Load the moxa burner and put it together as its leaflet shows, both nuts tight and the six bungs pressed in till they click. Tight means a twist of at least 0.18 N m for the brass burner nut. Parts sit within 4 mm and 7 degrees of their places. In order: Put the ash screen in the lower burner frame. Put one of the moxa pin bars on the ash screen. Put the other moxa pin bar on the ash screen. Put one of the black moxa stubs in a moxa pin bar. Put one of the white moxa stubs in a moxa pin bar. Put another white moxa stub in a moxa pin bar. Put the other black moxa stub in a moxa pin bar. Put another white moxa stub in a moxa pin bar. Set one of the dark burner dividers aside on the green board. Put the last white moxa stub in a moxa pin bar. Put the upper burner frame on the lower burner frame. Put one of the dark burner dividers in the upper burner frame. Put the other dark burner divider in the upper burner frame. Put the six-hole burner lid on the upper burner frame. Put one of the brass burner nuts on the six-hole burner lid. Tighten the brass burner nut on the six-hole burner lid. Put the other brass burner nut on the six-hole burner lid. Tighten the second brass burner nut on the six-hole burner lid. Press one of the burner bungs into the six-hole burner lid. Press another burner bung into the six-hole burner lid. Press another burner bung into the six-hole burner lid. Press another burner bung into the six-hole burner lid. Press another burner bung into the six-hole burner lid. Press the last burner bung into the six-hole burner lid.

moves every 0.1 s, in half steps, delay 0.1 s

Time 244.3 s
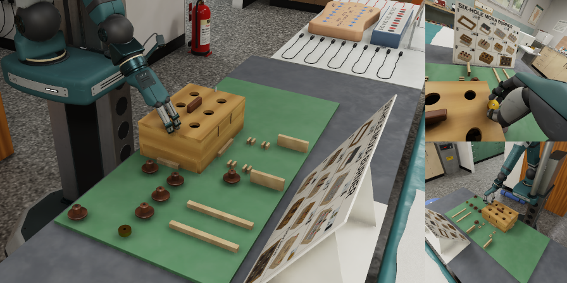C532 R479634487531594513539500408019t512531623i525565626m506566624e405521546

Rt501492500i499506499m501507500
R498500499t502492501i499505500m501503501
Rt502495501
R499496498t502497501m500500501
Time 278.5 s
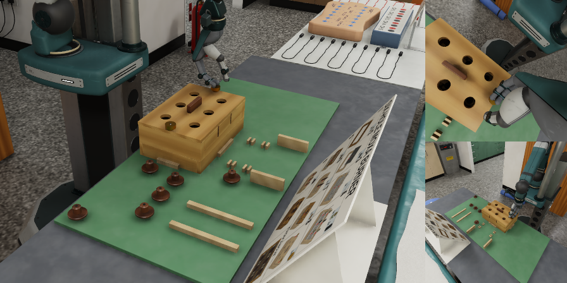C532 R508629537551580468432560543025t515525624i523565624m506565623e430526567

R503510497499550498500i501507502m500508503
R503512495500594500500i501508502m500509503
R501512496500616500500i501509502m501510503
R501512496499622498500
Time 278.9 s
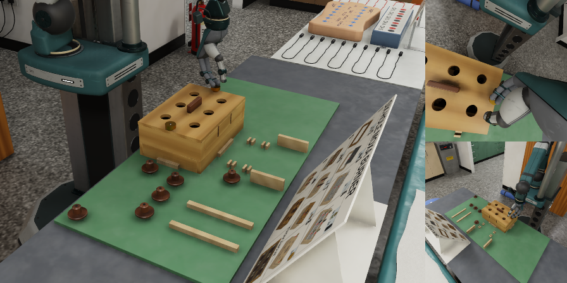C532 R507629536531580449458560568026t515525624i523565625m506566624e431527567

R499512496499622498500i501510502m501511503
R497512497500622500500
R497514497500622500500i502511502m500511504
R496514499500620500500m500511504
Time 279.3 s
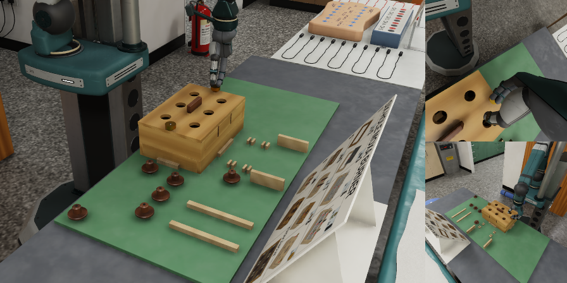C532 R505629536480580443527560575027t515525624i523566625m506567624e435529566

R496514499500620500500i502512502m500512504
R496514501501622502500
R496514501501622502500i502512502
R496514501501620502500i502513501m501513503
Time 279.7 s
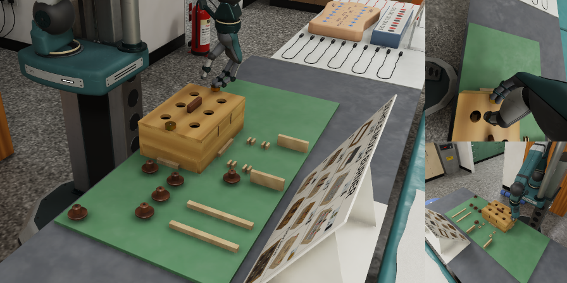C532 R503629538443580480576560526027t515525624i523567625m506567625e437531564

R497514503500622500500
R499514502501622502500i502513501
R499514504501620502500i502513502m500513504
R501516504501622502500i502513502m500513504
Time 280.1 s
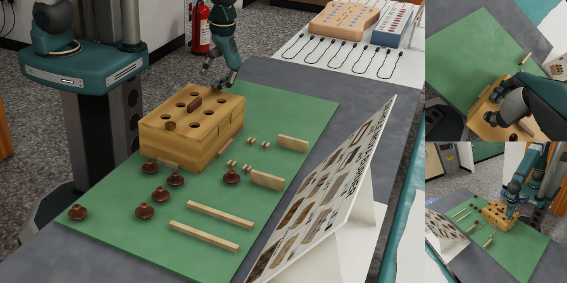C532 R503629540449580531569560458028t515525624i524568625m506568625e435530562

R501516504501622502500m500514504
R502516501502620501500
R502516501502620501500i502513502
R502516501503622503500i503514502m501514504
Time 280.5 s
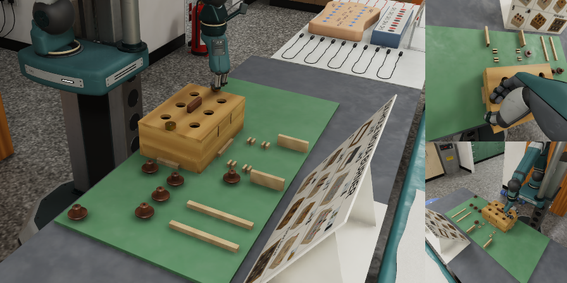C532 R506628542493580559512560420029t515525624i524568625m506568625e431528563

R502516501503622503500
R502516501502622501500m501514503
R504516499501620502500i502514501
R504518499502622501500
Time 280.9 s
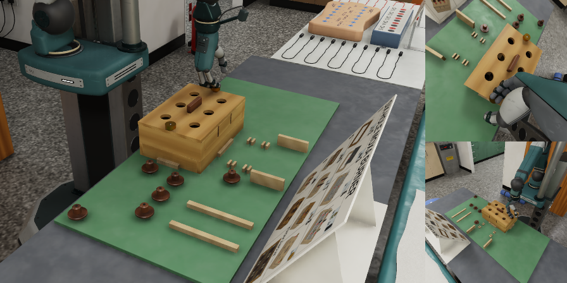C532 R508628541542580543446561442029t515525624i524569626m507569625e428526565

R501518498501622502500m500514503
R501516498501614502500
R502516499501572502500
hold
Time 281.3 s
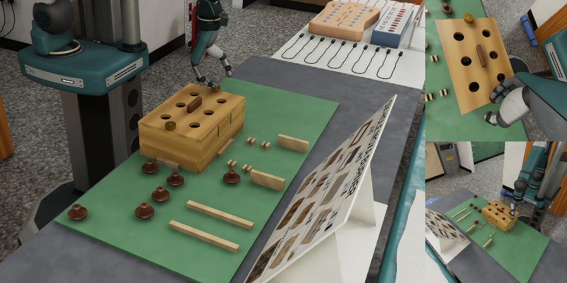C532 R509628538560580499420560501030t515525624i524570625m507570625e428525567

R501518502500506500500
hold
hold
R500502500
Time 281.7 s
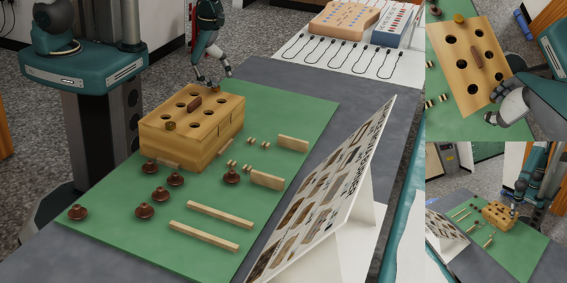C532 R509628538560580496420560505030t515525624i524570625m507570625e428525567

R501490502500492500500
R501492502500452500500m500511502
R499498502500408500500i501505500m500506501
R499500502500386500500i500502500m500502501
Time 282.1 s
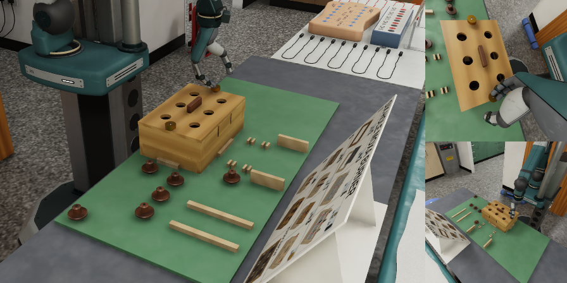C532 R509626539559580511421560485040t515525624i525579626m506579628e427525567

R499502502500382500500i499500500m500500501
R499502502499382498500i500498500m500497500
R497502503499380498500i500497500m500496499
R496502501500382500500i500495500m500495498
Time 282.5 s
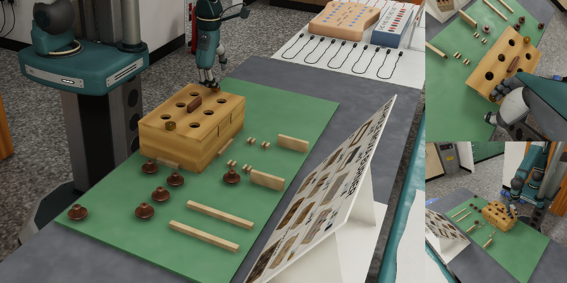C532 R508626542529580553462560430039t515525624i525579626m506578628e427525565

R496500501500382500500i499492499m500493498
R496500501499382498500i499493499m500494498
R494500500500382500500i499495499
R496500499500382500500
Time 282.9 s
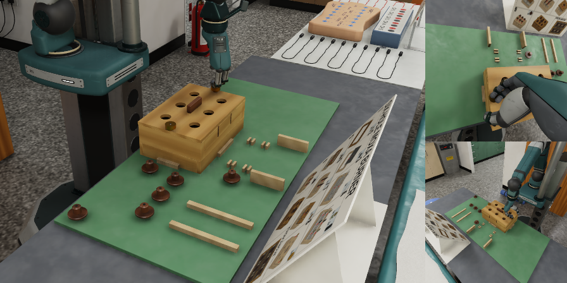C532 R505627542477580556530560426031t515524624i524571626m506570626e431527563

R498500499500380500500
R497500497500382500500
R497500495500382500500
R497502495500380500500
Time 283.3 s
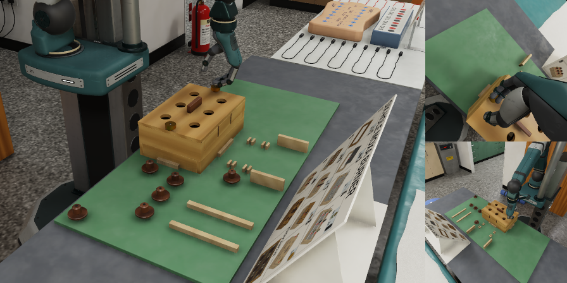C532 R503627540442580518576560477030t515525624i524570625m506570625e434530563

R499500496500380500500
R501500498500382500500
R501500496500382500500
R501500496500382500500
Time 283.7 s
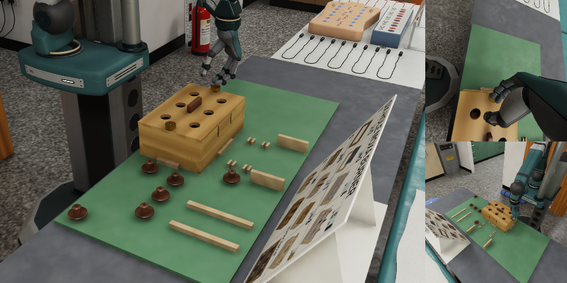C532 R503627537450580466566560545030t515525624i524570625m506570625e436530564

R503498497500382500500
R504500499500382500500
R504500499500382500500
R504500499500382500500
